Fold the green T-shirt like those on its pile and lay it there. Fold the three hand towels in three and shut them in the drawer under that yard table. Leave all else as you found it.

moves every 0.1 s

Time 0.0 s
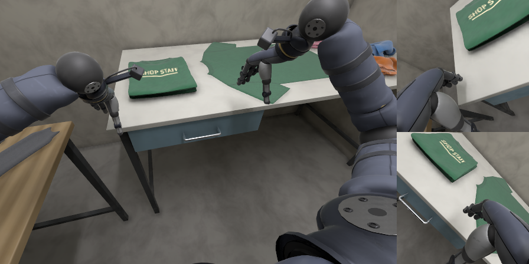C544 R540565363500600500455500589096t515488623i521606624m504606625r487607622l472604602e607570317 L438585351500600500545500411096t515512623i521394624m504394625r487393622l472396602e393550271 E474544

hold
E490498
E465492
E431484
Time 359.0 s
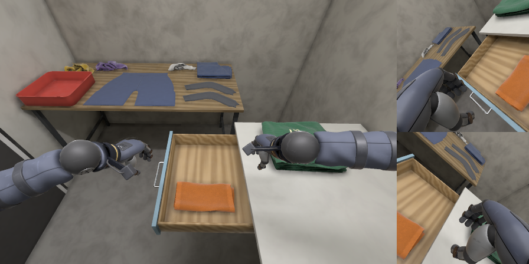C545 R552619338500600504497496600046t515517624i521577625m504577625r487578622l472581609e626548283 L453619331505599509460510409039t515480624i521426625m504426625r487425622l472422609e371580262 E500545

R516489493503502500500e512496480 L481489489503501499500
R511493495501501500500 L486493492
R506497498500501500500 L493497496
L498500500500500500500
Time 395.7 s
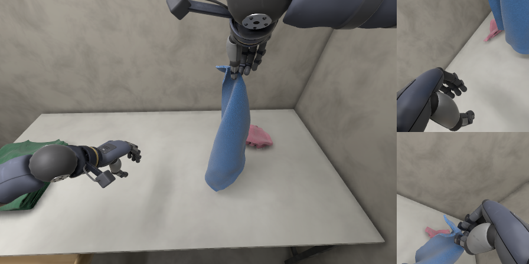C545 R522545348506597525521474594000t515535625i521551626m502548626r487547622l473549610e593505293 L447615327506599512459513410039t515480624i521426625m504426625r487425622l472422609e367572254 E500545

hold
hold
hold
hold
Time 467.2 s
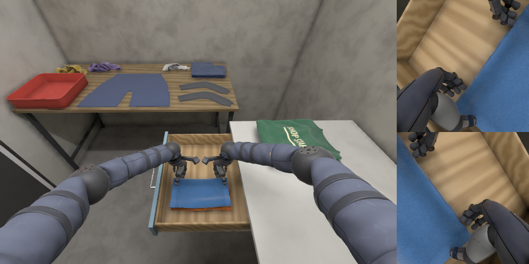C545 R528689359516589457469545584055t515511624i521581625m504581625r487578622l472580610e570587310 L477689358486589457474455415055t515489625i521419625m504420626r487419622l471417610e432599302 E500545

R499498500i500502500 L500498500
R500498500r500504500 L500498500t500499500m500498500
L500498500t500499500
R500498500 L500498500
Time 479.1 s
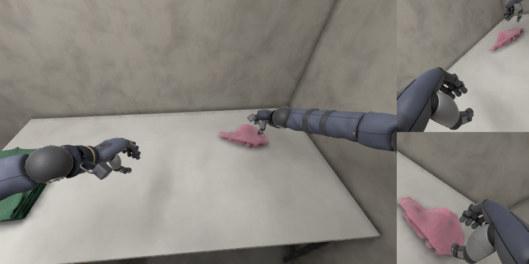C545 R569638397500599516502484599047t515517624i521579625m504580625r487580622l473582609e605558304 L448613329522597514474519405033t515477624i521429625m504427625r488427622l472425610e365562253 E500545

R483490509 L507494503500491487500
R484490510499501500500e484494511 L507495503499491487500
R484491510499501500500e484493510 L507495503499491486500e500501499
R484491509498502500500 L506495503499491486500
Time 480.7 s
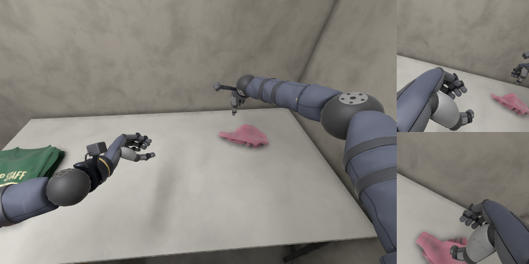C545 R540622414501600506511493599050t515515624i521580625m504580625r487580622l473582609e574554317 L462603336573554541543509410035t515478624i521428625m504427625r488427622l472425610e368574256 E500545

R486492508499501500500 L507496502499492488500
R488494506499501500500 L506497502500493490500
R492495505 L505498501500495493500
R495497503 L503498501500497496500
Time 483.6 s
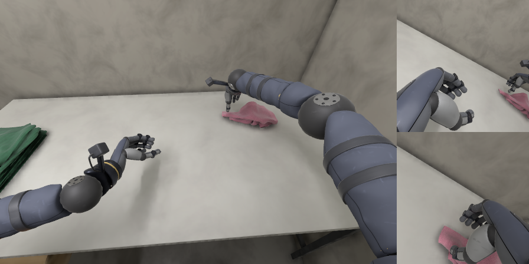C545 R535620417501600505512495599050t515515624i521580625m504580625r487580622l473582609e565554318 L465602337576542549554500416035t515478624i521428625m504427625r488427622l472425610e370579258 E500545

R500515500e501518500 L500516500e500518501
R500509500e501512500 L500509500e499512501
hold
hold
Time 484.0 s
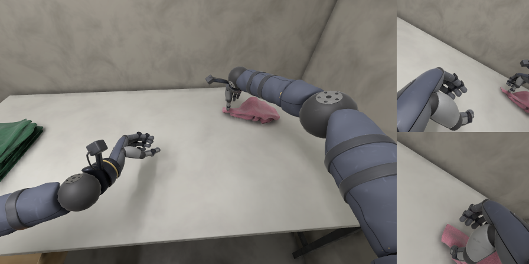C545 R535618417501600505512495599050t515515624i521580625m504580625r487580622l473582609e565555318 L465600337576542549554500416035t515478624i521428625m504427625r488427622l472425610e370580258 E500545

hold
hold
hold
R500503500
R500505500
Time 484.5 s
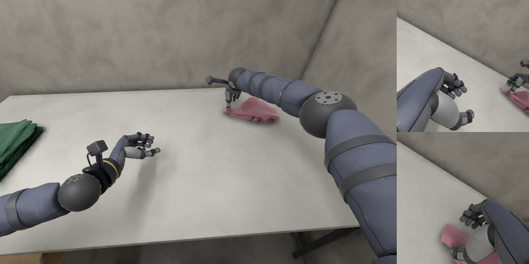C545 R535619417501600505512495599050t515515624i521580625m504580625r487580622l473582609e565555318 L465601337576542549554500416035t515478624i521428625m504427625r488427622l472425610e370580258 E500545

R500507501499501500500
R500509502
R500510501
R500509501
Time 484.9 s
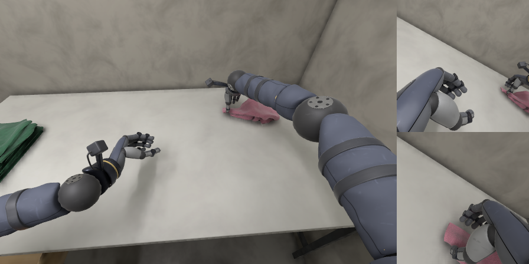C545 R535622417501600504513496599050t515515624i521580625m504580625r487580622l473582609e563558318 L465601337576542549554500416035t515478624i521428625m504427625r488427622l472425610e370580258 E500545

R500507501
R500505501
hold
hold
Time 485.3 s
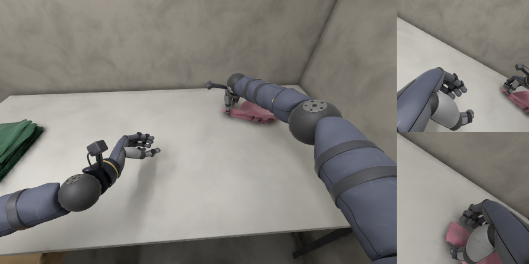C545 R535625418501600504513496599050t515515624i521580625m504580625r487580622l473582609e561560318 L465601337576542549554500416035t515478624i521428625m504427625r488427622l472425610e370580258 E500545

R500500500
hold
R500501500
R500504500
R499506500500500501500
R499508500
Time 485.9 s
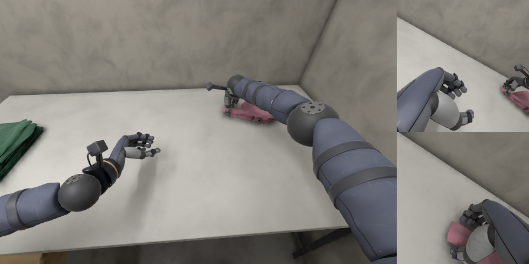C545 R534627418500600504513496599050t515515624i521580625m504580625r487580622l473582609e561561318 L465601337576542549554500416035t515478624i521428625m504427625r488427622l472425610e370580258 E500545

R500507500
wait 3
R500503500
hold
hold
Rt499499501
hold
hold
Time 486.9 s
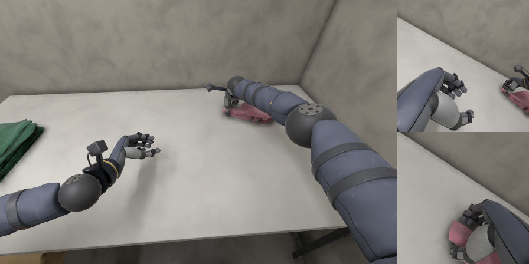C545 R534627418500600504513496599050t515515625i521580625m504580625r487580622l473582609e560562318 L465601337576542549554500416035t515478624i521428625m504427625r488427622l472425610e370580258 E500545

Rt500505500i500495500m500495500r500495500l500495500
hold
Ri500495500m500495500r500494500l500495500
Rt500505500i500495500m500495500r500494500l500495500
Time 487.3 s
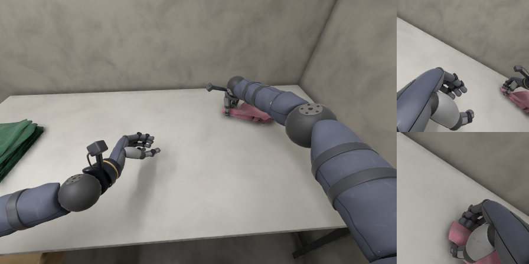C545 R534627418500600504513496599043t515517625i521575625m504574625r487574622l473576609e560562318 L465601337576542549554500416035t515478624i521428625m504427625r488427622l472425610e370580258 E500545

Rt500505500i500495500m500495500r500494500l500495500
Rt500505500i500495500m500495500r500494500l500495500
Rt500506499i500495500m500495500r500494500l500495500
Rt500507499i500495500m500495500r500494500l500495500
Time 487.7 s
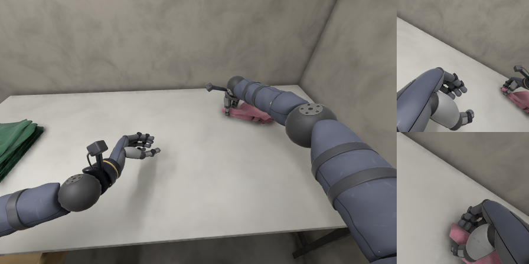C545 R534627418500600504513496599033t515520625i521568625m504568625r487566622l473570609e560562318 L465601337576542549554500416035t515478624i521428625m504427625r488427622l472425610e370580258 E500545

Ri500495500m500495500r500494500l500495500
Rt500505500i500495500m500495500r500494500l500495500
Rt500505500i500495500m500495500r500494499l500495500
Rt500505500i500495500m500495500r500494499l500495500
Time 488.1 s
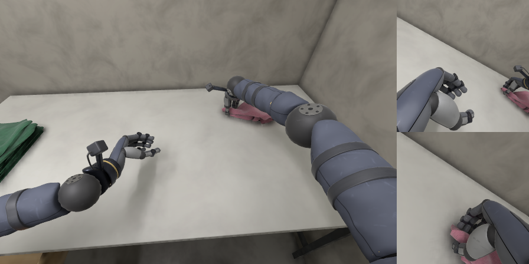C545 R534627418500600504513496599023t515524624i521562625m504562625r487559622l472564609e560562318 L465601337576542549554500416035t515478624i521428625m504427625r488427622l472425610e370580258 E500545

Rt500506500i500495500m500495500r500494500l500495500
Rt500506500i500495500m500495500r500495500l500495500
Rt500507500i500495500m500495500r500495500l500495500
Rt500507500i500495500m500495500r500494500l500495500
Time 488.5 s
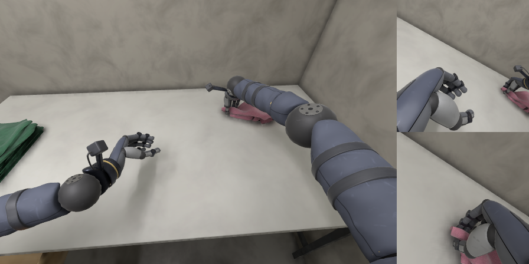C545 R534627418500600504513496599012t515529625i521556626m504556626r487552622l472557609e560562318 L465601337576542549554500416035t515478624i521428625m504427625r488427622l472425610e370580258 E500545

Rt500507500i500494500m500494500r500495500l500495500
Rt500508500i500494500m500494500r500495500l500495500
Rt500508499i500494499m500494499l500494500
Rt500510499i500494498m500495499
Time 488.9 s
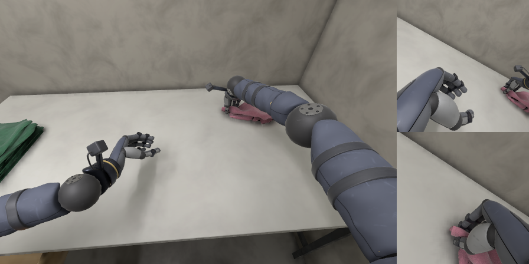C545 R534627418500600504513496599005t515532626i521552626m504551626r487547622l472551609e560562318 L465601337576542549554500416035t515478624i521428625m504427625r488427622l472425610e370580258 E500545

Rt501512497i500493498m500496498
Rt502524491i499488495m501493496
Rt504535485i498482492m501489494
Rt504537483i497481491
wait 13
R500504500
hold
hold
hold
hold
hold
hold
R500502500 L501499501
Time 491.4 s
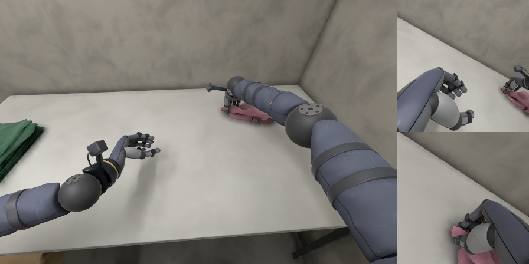C545 R534627418500600504513496599002t515534625i522550626m503551626r487547622l472549609e560562318 L465601337576542549554500416035t515478624i521428625m504427625r488427622l472425610e370580258 E500545

R500498500e499496500 L501495501e500495500
R500492500e498490500 L500489500e500488499
R500484500e499483500 L500483499e500482499
R500477499e500479500 L500478499e500479500
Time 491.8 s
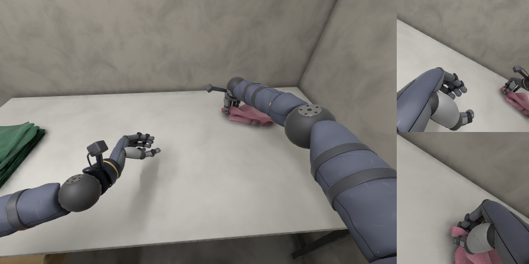C545 R534628418500600504513496599002t515534625i522550626m503551626r487547622l472549609e560563318 L465601337576542549554500416035t515478624i521428625m504427625r488427622l472425610e370580258 E500545

R500473500e502475500 L500474500e499476501
R501475500e502476500 L500475500e499477501
R501478500e501479500 L500478500e500479500
R500478500e500479500 L500478500e500479500
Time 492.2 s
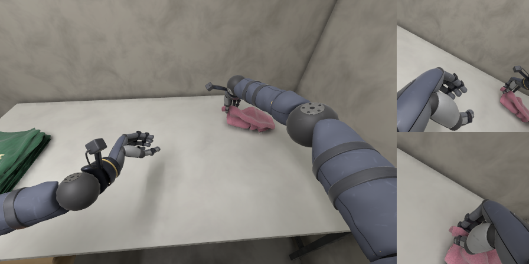C545 R534627418500600504513496599002t515534625i522550626m503551626r487547622l472549609e560562318 L465599337576542549554500416035t515478624i521428625m504427625r488427622l472425610e370579258 E500545

R500479500e500479500 L500479500e500479500
R500480500e499480500 L500481500e500480500
R500481500e499480500 L500481500e500480500
R500481500e500480500 L500480500e500480500
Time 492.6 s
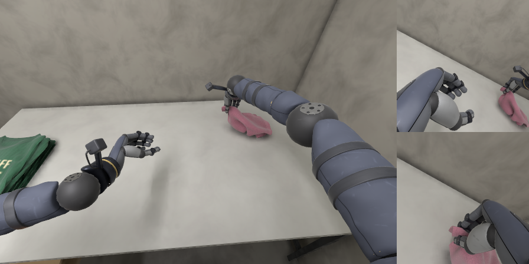C545 R534627418500600504513496599002t515534625i522550626m503551626r487547622l472549609e560562318 L465599337576542549554500416035t515478624i521428625m504427625r488427622l472425610e370579258 E500545

R500480500e500480500 L500480500e500481500
R500480500e500481500 L500481500e500481500
R500480500e500481500 L500481500e500481500
R500481499e500481500 L500481500e500481500
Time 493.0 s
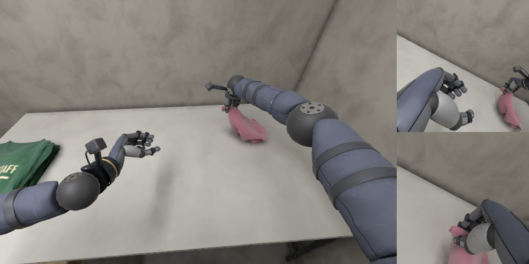C545 R534626418500600504513496599002t515534625i522550626m503551626r487547622l472549609e560561318 L465599337576542549554500416035t515478624i521428625m504427625r488427622l472425610e370579258 E500545

R500481500e500481500 L500481500e500481500
R500482500e499482500 L500482500e500482500
R500485500e498484500 L500485500e500483499
R500490500e497488500 L500490500e501486499
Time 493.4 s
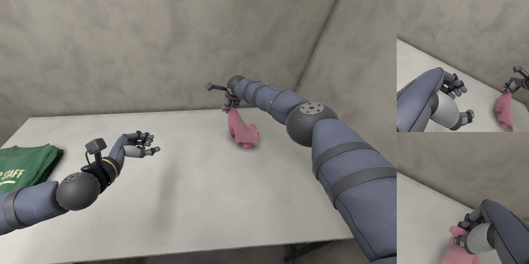C545 R534627418500600504513496599002t515534625i522550626m503551626r487547622l472549609e560562318 L465600337576542549554500416035t515478624i521428625m504427625r488427622l472425610e370580258 E500545

hold
hold
R500500500
hold
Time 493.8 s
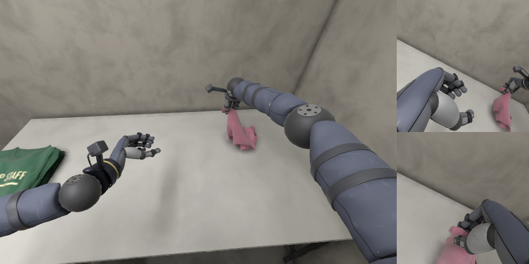C545 R534628418500600504513496599002t515534625i522550626m503551626r487547622l472549609e560563318 L465601337576542549554500416035t515478624i521428625m504427625r488427622l472425610e370580258 E500545

hold
hold
hold
hold
hold
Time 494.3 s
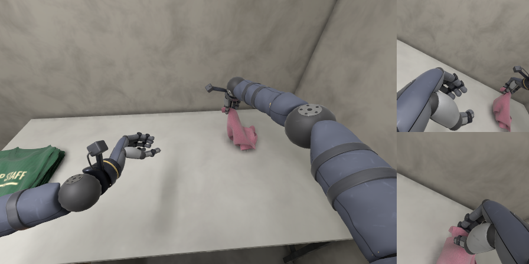C545 R535628418500600504513496599002t515534625i522550626m503551626r487547622l472549609e560562318 L465601337576542549554500416035t515478624i521428625m504427625r488427622l472425610e370580258 E500545

R500495498
R500489495500499500500
R501482492501499500500
R502478489
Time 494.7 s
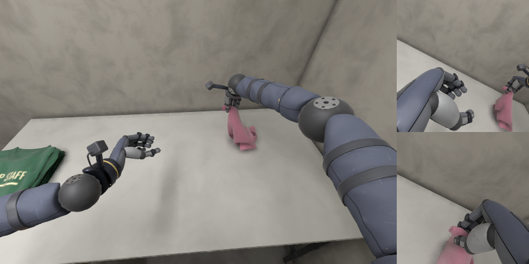C545 R535623415500600505512495599002t515534625i522550626m503551626r487547622l472549609e566558318 L465601337576542549554500416035t515478624i521428625m504427625r488427622l472425610e370580258 E500545

R502474486501500499500
R501472485502499499500
R501471485e522473493
R501471484501499500500
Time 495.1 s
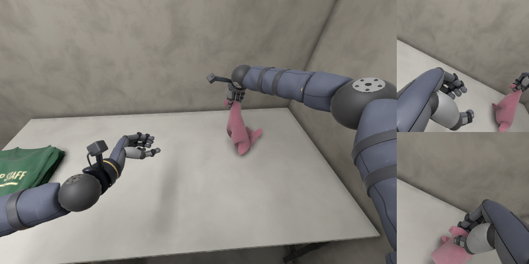C545 R535610409501600508511492599002t515534625i522550626m503551626r487547622l472549609e576547316 L465601337576542549554500416035t515478624i521428625m504427625r488427622l472425610e370580258 E500545

R501472484501499500500
R501472484501499500500
R501472484501499500500
R501472483501499499500
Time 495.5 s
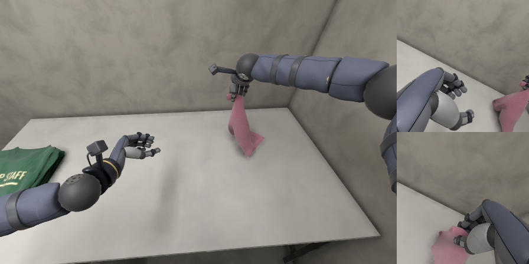C545 R536598402501599511510489599002t515534625i522550626m503551627r487547622l472549609e584538312 L465601337576542549554500416035t515478624i521428625m504427625r488427622l472425610e370580258 E500545

R501473483501499499500e514479489
R501473483501499500500
R501473482501499500500
R500473482501498500500
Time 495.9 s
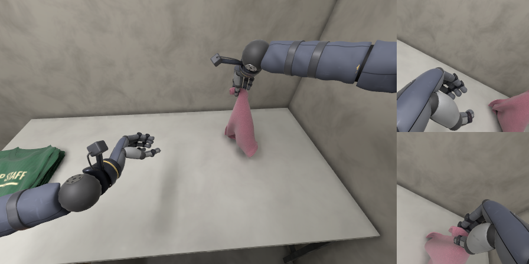C545 R536586394501599513508487599002t515534625i522550626m503551627r487547622l472549609e591530308 L465601337576542549554500416035t515478624i521428625m504427625r488427622l472425610e370580258 E500545

R498474482501498500500
R497474482501498500500e509484489
R496474481501498500500e507483489
R494474481501498500500
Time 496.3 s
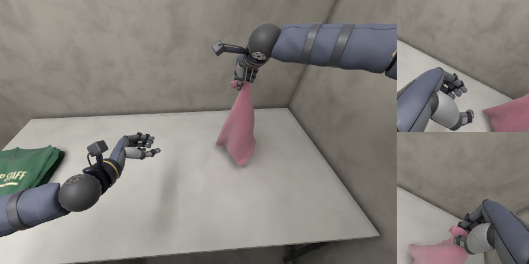C545 R535575386501599515505485599002t515534625i522550626m503551627r487547622l472549609e595523303 L465601337576542549554500416035t515478624i521428625m504427625r488427622l472425610e370580258 E500545

R493475480501498500500
R494476480501498500500
R494476480501498500500
R492476480501498500500
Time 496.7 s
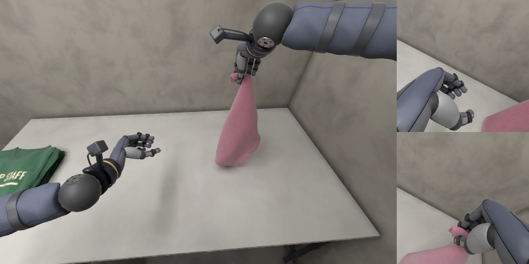C545 R532564377500598518502482598002t515534625i522550626m503551627r487547622l472549609e598518298 L465601337576542549554500416035t515478624i521428625m504427625r488427622l472425610e370580258 E500545

R491478479501498499500
R491479478502498499500e502485489
R490480477502497500500
R488480477501497500500
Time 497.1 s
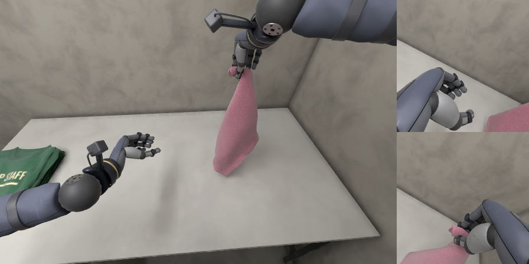C545 R528554367500598521498479598002t515534625i522550626m503551627r487547622l472549609e600512294 L465601337576542549554500416035t515478624i521428625m504427625r488427622l472425610e370580258 E500545

R486482477501497500500
R485483478502497500500
R485486479502497500500m502488494
R486488481501497500500
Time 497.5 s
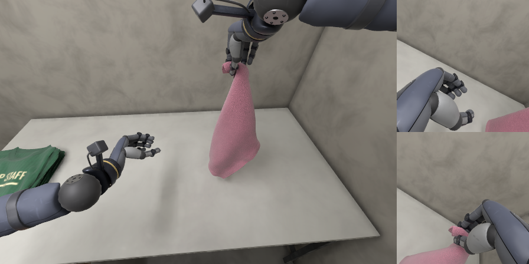C545 R521547358499597523494477597002t516534625i522550626m504551627r487547622l472549609e599508291 L465601337576542549554500416035t515478624i521428625m504427625r488427622l472425610e370580258 E500545

R489491485500498500500
R492494490501498500500e497493496
R496497495
hold
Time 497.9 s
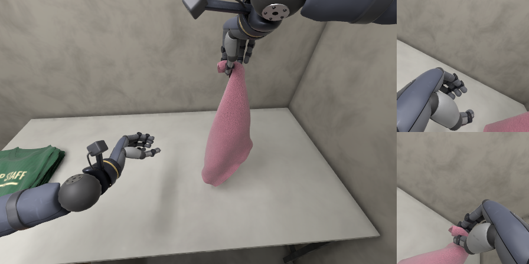C545 R518545354499597524492476597002t516534625i522550626m505551627r487547622l472549609e598506290 L465601337576542549554500416035t515478624i521428625m504427625r488427622l472425610e370580258 E500545

hold
hold
hold
hold
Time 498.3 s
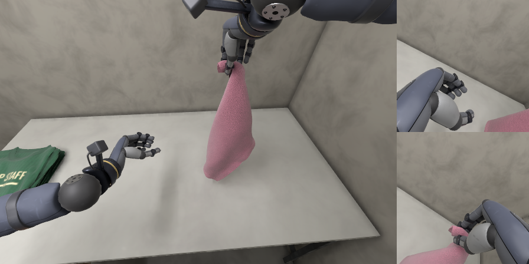C545 R518545354499597524492476597002t516534625i522550626m505551627r487547622l472549609e598506290 L465601337576542549554500416035t515478624i521428625m504427625r488427622l472425610e370580258 E500545

hold
hold
hold
hold
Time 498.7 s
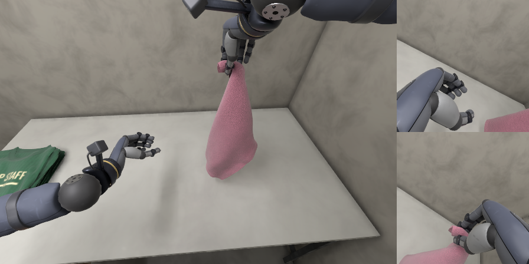C545 R518545354499597524492476597002t516534625i522550626m505551627r487547622l472549609e598506290 L465601337576542549554500416035t515478624i521428625m504427625r488427622l472425610e370580258 E500545

hold
hold
hold
hold
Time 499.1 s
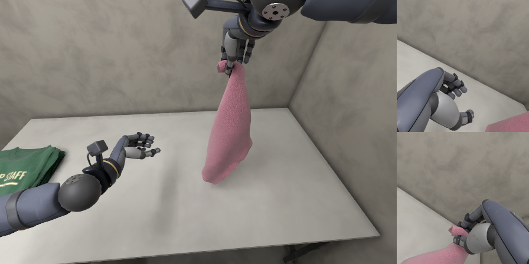C545 R518545354499597524492476597002t516534625i522550626m505551627r487547622l472549609e598506290 L465601337576542549554500416035t515478624i521428625m504427625r488427622l472425610e370580258 E500545

hold
hold
hold
hold
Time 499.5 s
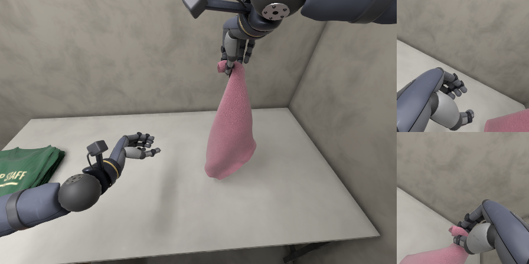C545 R518545354499597524492476597002t516534625i522550626m505551627r487547622l472549609e598506290 L465601337576542549554500416035t515478624i521428625m504427625r488427622l472425610e370580258 E500545

hold
hold
hold
hold
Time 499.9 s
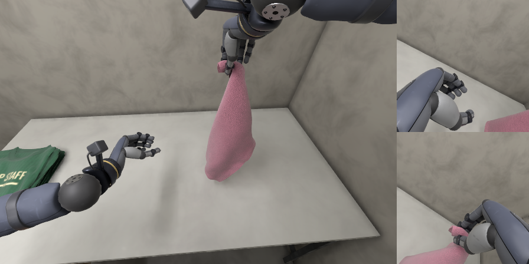C545 R518545354499597524492476597002t516534625i522550626m505551627r487547622l472549609e598506290 L465601337576542549554500416035t515478624i521428625m504427625r488427622l472425610e370580258 E500545

hold
hold
hold
hold
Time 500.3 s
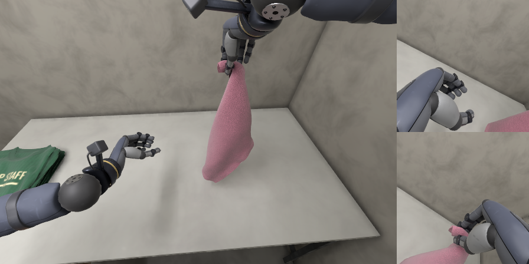C545 R518545354499597524492476597002t516534625i522550626m505551627r487547622l472549609e598506290 L465601337576542549554500416035t515478624i521428625m504427625r488427622l472425610e370580258 E500545

hold
hold
hold
hold
